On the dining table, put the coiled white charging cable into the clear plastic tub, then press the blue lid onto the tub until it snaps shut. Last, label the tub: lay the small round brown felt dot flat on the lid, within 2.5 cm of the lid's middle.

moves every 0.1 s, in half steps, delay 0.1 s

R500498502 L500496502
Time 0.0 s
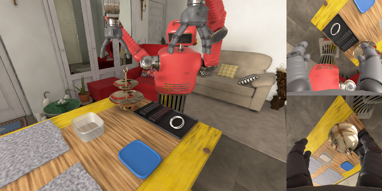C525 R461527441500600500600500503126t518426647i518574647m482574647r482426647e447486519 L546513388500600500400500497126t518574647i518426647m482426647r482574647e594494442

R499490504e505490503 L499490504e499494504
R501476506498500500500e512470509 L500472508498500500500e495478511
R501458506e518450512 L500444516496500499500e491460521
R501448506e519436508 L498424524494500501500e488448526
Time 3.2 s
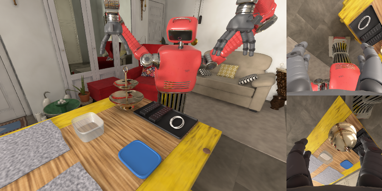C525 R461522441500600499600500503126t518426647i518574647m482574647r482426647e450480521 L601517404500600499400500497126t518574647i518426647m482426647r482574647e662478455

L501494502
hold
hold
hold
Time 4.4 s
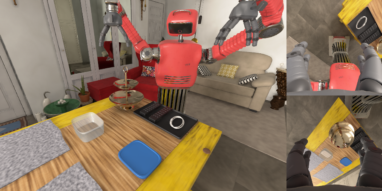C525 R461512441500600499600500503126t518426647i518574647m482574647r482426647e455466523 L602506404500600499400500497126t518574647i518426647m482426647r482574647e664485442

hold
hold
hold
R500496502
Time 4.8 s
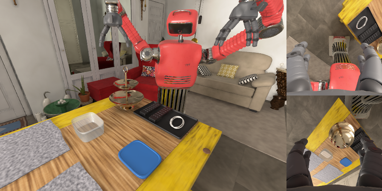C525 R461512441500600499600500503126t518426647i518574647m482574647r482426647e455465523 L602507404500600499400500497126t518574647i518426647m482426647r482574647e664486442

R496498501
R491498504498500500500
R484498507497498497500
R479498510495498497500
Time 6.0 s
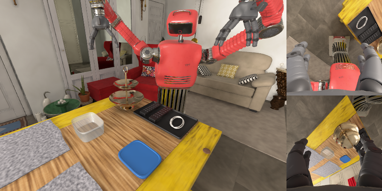C525 R443516447510599489599492512126t518426647i518574647m482574647r482426647e446477532 L602507404500600499400500497126t518574647i518426647m482426647r482574647e664486442

R446530518492488492500
R449536517491486494500
R449540515491486494500
R450546511492484492500e467562511
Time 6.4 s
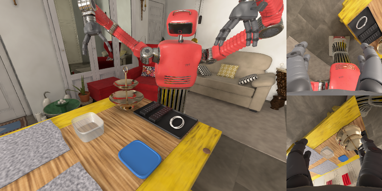C525 R432523450517597483597487522126t518426647i518574647m482574647r482426647e439488537 L602507404500600499400500497126t518574647i518426647m482426647r482574647e664486442

R455554508492480492500e464570506
R458560503491478494500e465570500
R464562498491476496500e468568495
R469564491491474496500e470568489
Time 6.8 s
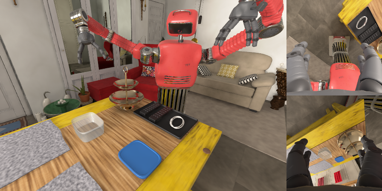C525 R422536451526594479591483538126t518426647i518574647m482574647r482426647e432502538 L602507404500600499400500497126t518574647i518426647m482426647r482574647e664486442

R475564486491472496500e473566483
R480566479491470496500e475564476
R488566474490468498500e476562470
R493562468492466500500e478558464
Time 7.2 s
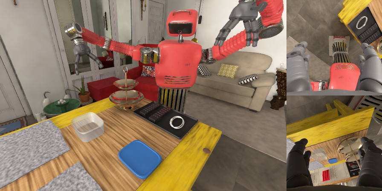C525 R417551447534592479580484558126t518426647i518574647m482574647r482426647e426517535 L602507404500600499400500497126t518574647i518426647m482426647r482574647e664486442

R496558464491466502500e479552456
R501556459491464502500e482548453
R506550456491464504500e486542454
R509542455492462506500e488534448
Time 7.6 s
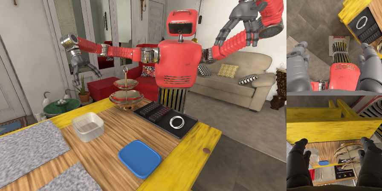C525 R417564439539591483561489579126t518426647i518574647m482574647r482426647e421529526 L601507404500600499400500497126t518574647i518426647m482426647r482574647e664486442

R511538453492462508500e490526446
R511530453491462510500e492520449
R511524455493462511500e494516447
R509516453493462513500e496510446 Le500502498
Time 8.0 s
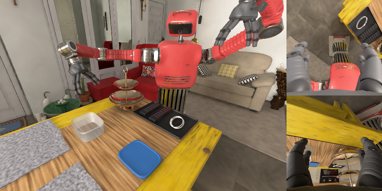C525 R419572429537592489536497593126t518426647i518574647m482574647r482426647e419535514 L602507404500600499400500497126t518574647i518426647m482426647r482574647e664486442

R508512457493466513500e497502450
R508504459495466513500e499494452
R505502462496468516500e500496455 Le500502498
R503496462494468515500
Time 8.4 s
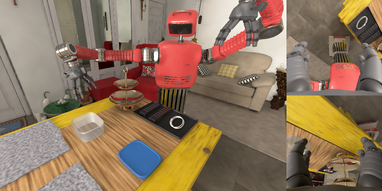C525 R421575419530595495510503600126t518426647i518574647m482574647r482426647e418536502 L602507404500600499400500497126t518574647i518426647m482426647r482574647e663486441

R500490465494468517500
R496490472498472516500
R494484472498474516500
R493482476498478516500e504482472
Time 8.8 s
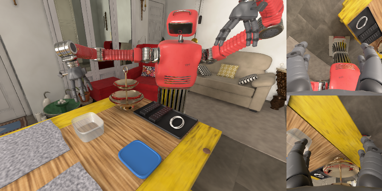C525 R420574412520598498486505599126t518426647i518574647m482574647r482426647e419533493 L602507404500600499400500497126t518574647i518426647m482426647r482574647e663486441

R494480482499478514500e505478479 Le501496502
R493480484499480514500e506480483
R489480485499482514500e504480484 Le500500502
R491480488499486512500e505480487
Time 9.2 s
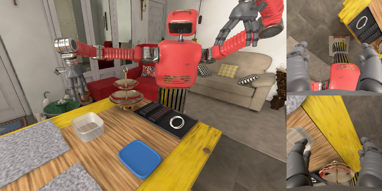C525 R418570407509600499470503595126t518426647i518574647m482574647r482426647e420529488 L601507404500600499400500497126t518574647i518426647m482426647r482574647e664486441

R492480492500488510500
R493484494500490508500
R495488495501492506500
R495488497499494504500
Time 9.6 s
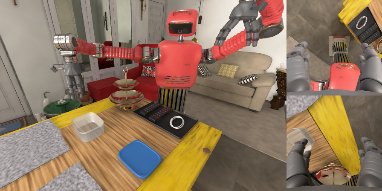C525 R416567405502600500462501593126t518426647i518574647m482574647r482426647e421526485 L602507404500600499400500497126t518574647i518426647m482426647r482574647e664486442

R496492499499496504500
hold
hold
hold
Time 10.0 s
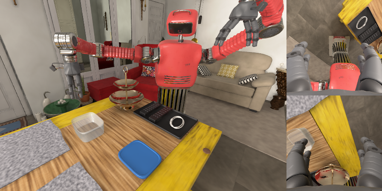C525 R415566405500600500460500592126t518426647i518574647m482574647r482426647e421525485 L602507404500600499400500497126t518574647i518426647m482426647r482574647e664486442

hold
R501494502
hold
hold
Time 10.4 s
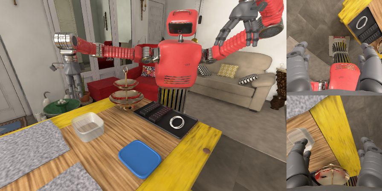C525 R415566405500600500460500592126t518426647i518574647m482574647r482426647e421525485 L602507404500600499400500497126t518574647i518426647m482426647r482574647e664486442

R500496502
hold
hold
R517496488500498500500t500503500i500497500m500497500r500503500
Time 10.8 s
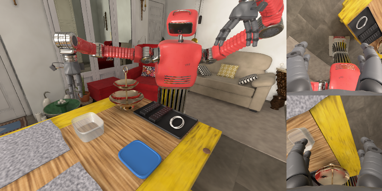C525 R415566405500600500460500592126t518426647i518574647m482574647r482426647e421525485 L602507404500600499400500497126t518574647i518426647m482426647r482574647e664486442

R537492472500494502500t500507500i500493500m500493500r500507500e509476478
R558488456497492503500t500510500i500490500m500490500r500510500e515466464
R573484443497490503500t500511500i500489500m500489500r500510500
R581486437497488503500t500509500i500490500m500490500r500510500
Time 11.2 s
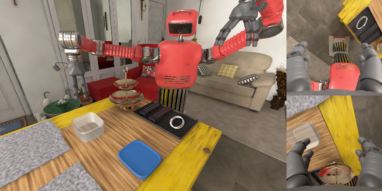C525 R424564397498600499456500590114t518435647i518565647m482565647r482435647e423520480 L602507404500600499400500497126t518574647i518426647m482426647r482574647e664486442

R581486437497488503500t500507500i500489500m500489500r500511500
R582486439495488503500t500505500i500489500m500489500r500511500
R584486440495486503500t500505500i500489500m500489500r500511500
R591488443497486503500t500506500i500490500m500490500r500510500e545464441
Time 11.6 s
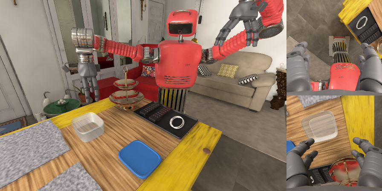C525 R442562383495600497448500585092t518444647i518552647m482552647r482447647e429513467 L602507404500600499400500497126t518574647i518426647m482426647r482574647e664486442

R594492448497486503500t500507500i500496500m500496500r500504500
R596494457495486503500t500508500i500496500m500496500r500504500
R598498466495486503500t500499500i500499500m500499500r500501500
R599502474495484505500t500504500i500487499m500487499r500513499
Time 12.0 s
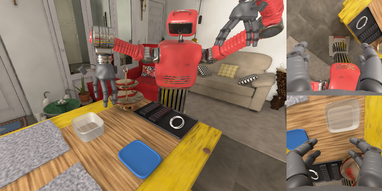C525 R463561371493600494439500579077t518452647i518546647m482546647r482454647e439506454 L602507404500600499400500497126t518574647i518426647m482426647r482574647e664486442

R603504481493482504500t500499500i500499500m500499500r500501500
R608508488491480504500t500504500e538482470
R606510496493482504500t500504500i500505500m500505500r500495500
R604512504493482504500
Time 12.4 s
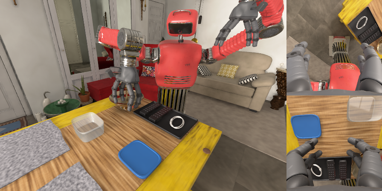C525 R485563367490599489429501570073t518453647i518542647m482542647r482457647e448503445 L602507404500600499400500497126t518574647i518426647m482426647r482574647e664486442

R606518511493482504500
R603520516493482504500
R600518519493482504500e545486474
R602518520493482503500
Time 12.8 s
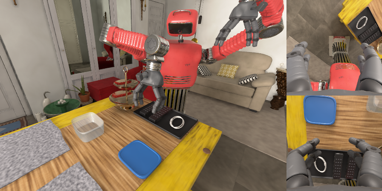C525 R508567369488598482420501560071t518456647i518544647m482544647r482456647e457501438 L602507404500600499400500497126t518574647i518426647m482426647r482574647e664486442

R602520520493482503500
R598528519495482505500
R594538518495482505500
R572552515495488503500
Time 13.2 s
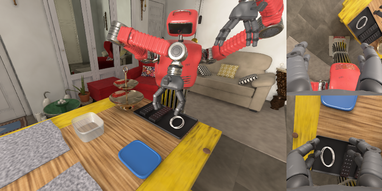C525 R530574372487596476412500548071t518456647i518544647m482544647r482456647e469500431 L601507404500600499400500497126t518574647i518426647m482426647r482574647e664486442

R545564511496494501500e537520476
R519560505e518522484
R507542504e509518490
R501522502
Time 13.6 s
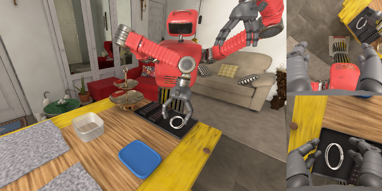C525 R539587374487596474410500544071t518456647i518544647m482544647r482456647e477503426 L602507404500600499400500497126t518574647i518426647m482426647r482574647e664486442

R500504502
hold
hold
R498512501
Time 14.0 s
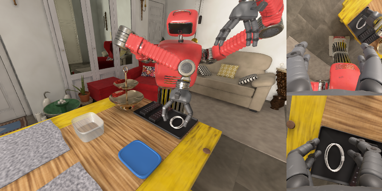C525 R539589374487596474410500544071t518456647i518544647m482544647r482456647e478505425 L602507404500600499400500497126t518574647i518426647m482426647r482574647e664486442

R498526501
R498530501
R500522502
R501510502
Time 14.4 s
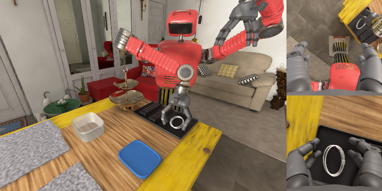C525 R538594374487596474410500544071t518456647i518544647m482544647r482456647e478507424 L602507404500600499400500497126t518574647i518426647m482426647r482574647e664486442

R501502504
hold
Rt500501500i500498500m500498500r500502500
Rt500505500i500495500m500495500r500505500
Rt500508500i500491500m500491500r500509500
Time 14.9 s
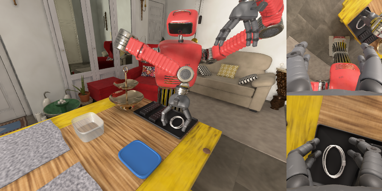C525 R539595374487596474410500544071t518456647i518544647m482544647r482456647e478508424 L602507404500600499400500497126t518574647i518426647m482426647r482574647e664486442

Rt500510500i500490500m500490500r500511500
Rt500504499i500493499m500493499r500507499
Rt500508498i500487498m500485498r500515498
Rt500513497i500480495m500476495r500524495
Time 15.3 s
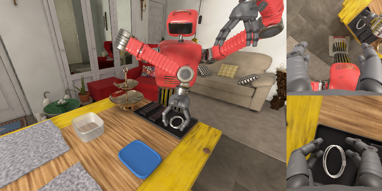C525 R539595374487596474410500544052t518466647i518534647m482538647r482462647e478508424 L602507404500600499400500497126t518574647i518426647m482426647r482574647e664486442

Rt500514497i500480495m500473494r500526494
Rt500508498i500487496m500475494r500525494
Rt500492502i500513504m500494500r500506500
Rm500493500r500507500
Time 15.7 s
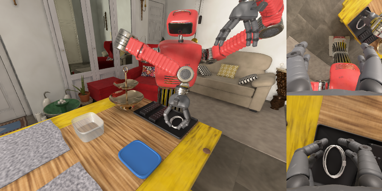C525 R539595374487596474410500544020t518479644i518515642m482537647r482463647e478508424 L602507404500600499400500497126t518574647i518426647m482426647r482574647e664486442

Rm500492500r500508500
Ri500507501m500490499r500510499
Rm500489499r500512499
Rm500488499r500513499
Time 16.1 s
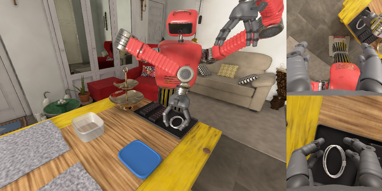C525 R539595374487596474410500544046t518469646i518531647m482538647r482462647e478508424 L602507404500600499400500497126t518574647i518426647m482426647r482574647e664486442

R500496500m500487498r500514498
R500486500m500486498r500515498
R500474502m500485498r500515498
R500462502m500484497r500516497
R500456502m500483497r500517497
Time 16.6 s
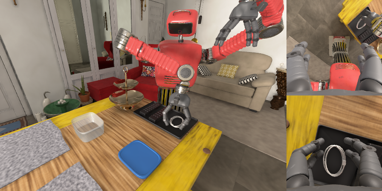C525 R539593374487596474410500544047t518468646i518532647m482538647r482463647e478507424 L602507404500600499400500497126t518574647i518426647m482426647r482574647e664486442

R500460500m500481497r500518497
R500470502r500519496
R500480502m500480496r500520496
Rm500479496r500521496
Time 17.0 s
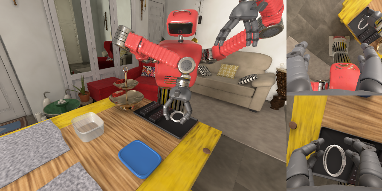C525 R539585374487596473410500544047t518468646i518532647m482538647r482463647e477504426 L602507404500600499400500497126t518574647i518426647m482426647r482574647e664486442

Rm500478495r500522495
Rm500477495r500523495
R498496501m500476495r500524495
R490488500498494500500m500475494r500524494
R478476497496486501500m500474494r500525494
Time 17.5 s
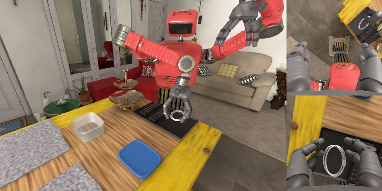C525 R538584374487596473410500544047t518468646i518532647m482537647r482463647e477504426 L602507404500600499400500497126t518574647i518426647m482426647r482574647e664486442

R459466490491478504500m500473493r500526493e461480526
R443460482486472505500m500472493r500527493
R428462473487470503500m500471493r500528493
R415466459489470502500m500470492
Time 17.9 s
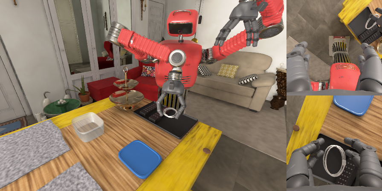C525 R528577371490593464404500527047t518468646i518532647m482537647r482463647e468500431 L602507404500600499400500497126t518574647i518426647m482426647r482574647e664486442

R409470452490470500500r500529492
R411470452490470500500m500469492r500530492
R409472458490470500500m500468491r500531491e436522545
R406474462489470502500m500467491e442520546
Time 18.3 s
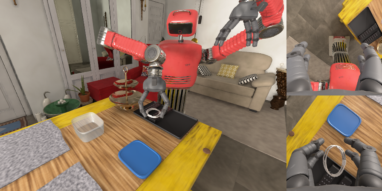C525 R509571360499590456400502505047t518468646i518532647m482537647r482463647e452505441 L602507404500600499400500497126t518574647i518426647m482426647r482574647e664486442

R400476470489470502500m500466490r500532491e441526550
R401480483490470500500r500533490e442528554
R405482492486470497500m500465489r500534490
R412486500484470496500m500464489
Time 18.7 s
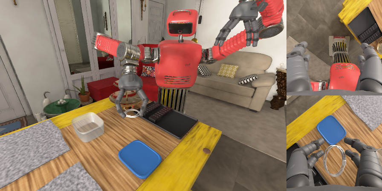C525 R488567355510586450402501482047t518468646i518532647m482537647r482463647e439510452 L601507404500600499400500497126t518574647i518426647m482426647r482574647e664486442

R417490505483470494500m500463488r500535489
R422490510482470490500m500462488r500536489
R423490515482472490500r500537488
R420490518481472492500m500461487
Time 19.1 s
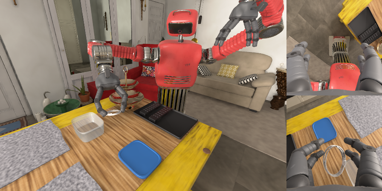C525 R470565356527578444408503460047t518468646i518532647m482537647r482463647e428519465 L602507404500600499400500497126t518574647i518426647m482426647r482574647e664486442

R419494522481470492500m500460487r500538487
R418494526482470490500m500460486r500539487
R415494527484470490500m500459486
R424494525485472492500m500458485r500540486
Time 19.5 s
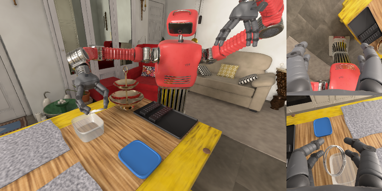C525 R453564361545567442419503441047t518468646i518532647m482537647r482463647e423528476 L601507404500600499400500497126t518574647i518426647m482426647r482574647e664486442

R442496521487478493500r500541486
R459496517489486495500
R479496510494494499500
hold
